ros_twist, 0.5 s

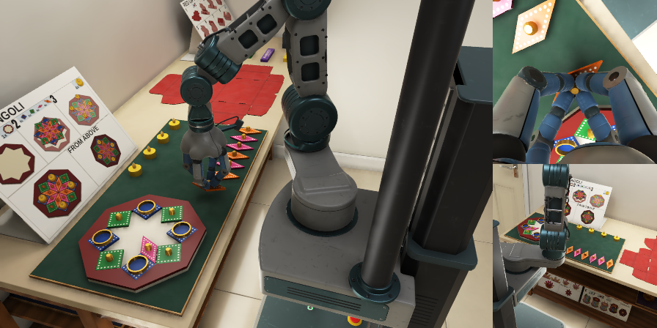R 358 -51 61, 0 0 -100, -3 100 0, 10, tips 0 -14 157, 15 0 157, 0 15 157, -15 0 157. Base. Camera 7 636 665, 27 -76 -59, -95 -31 -4

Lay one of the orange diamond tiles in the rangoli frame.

twist: {linear: {x: 0.050, y: 0.229, z: 0.022}, angular: {x: 0.00, y: 0.00, z: 0.00}}
gripper: {position: 0.000}
thumb: {thumb_x: 0.000, thumb_y: 0.000, thumb_z: 0.000}
index: {index_x: 0.000, index_y: 0.000, index_z: 0.000}
middle: {middle_x: 0.000, middle_y: 0.000, middle_z: 0.000}
ring: {ring_x: 0.000, ring_y: 0.000, ring_z: 0.000}
cmd_vel: {linear: {x: 0.000, y: 0.000}, angular: {z: 0.000}}
